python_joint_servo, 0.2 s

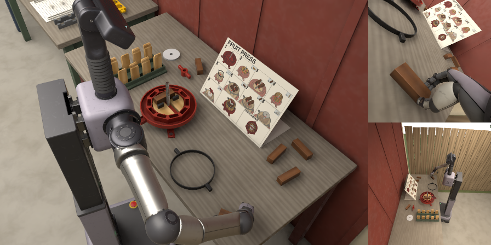R joints 93 92 53 96 -52 -34 -70, 388 -371 34, 0 0 -100, 72 70 0, 25, tips 12 19 105, 20 56 106, 6 56 105, -8 34 49. Torso joints 837. Base. Camera -9 -820 1245, 23 60 -77, 93 -36 0
arm.servo_j([1.631, 1.613, 0.927, 1.682, -0.912, -0.590, -1.219])
arm.gripper.move(0.025)
arm.move_thumb(0.012, 0.019, 0.105)
arm.move_index(0.020, 0.056, 0.106)
arm.move_middle(0.006, 0.056, 0.105)
arm.move_ring(-0.008, 0.034, 0.049)
torso.move(0.837)
base.move(0.000, 0.000, 0.000)

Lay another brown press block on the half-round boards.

arm.servo_j([1.666, 1.669, 0.994, 1.770, -1.045, -0.673, -1.098])
arm.gripper.move(0.010)
arm.move_thumb(0.015, 0.043, 0.097)
arm.move_index(0.018, 0.043, 0.102)
arm.move_middle(0.005, 0.046, 0.102)
arm.move_ring(-0.008, 0.035, 0.047)
